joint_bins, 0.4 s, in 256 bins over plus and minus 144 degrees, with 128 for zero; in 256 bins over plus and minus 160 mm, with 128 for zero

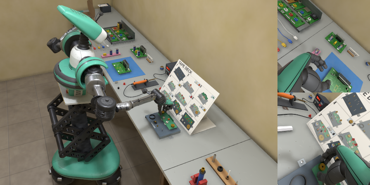R joints 98 101 -98 117 96 -45 -17, 436 -386 47, -1 0 -100, 88 48 -1, 28, tips 15 25 124, 24 68 125, 6 68 125, -10 40 66, -22 39 59. L joints 139 128 -101 128 93 -83 80, 364 424 199, 33 -72 -61, -53 -67 51, 32, tips 15 -24 124, 24 -70 125, 6 -70 125, -10 -40 66, -21 -39 60. Torso joints 193. Base. Camera -210 -1427 1096, 34 73 -60, 91 -41 2

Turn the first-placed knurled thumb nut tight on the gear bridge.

128 119 129 114 149 111 86 75 128 128 128 128 128 128 128 128 128 128 128 128 128 128 128 128 128 128 128 128 128 128 84 128 128 128 128 128 128 128 128 128 128 128 128 128 128 128 128 128 128 128
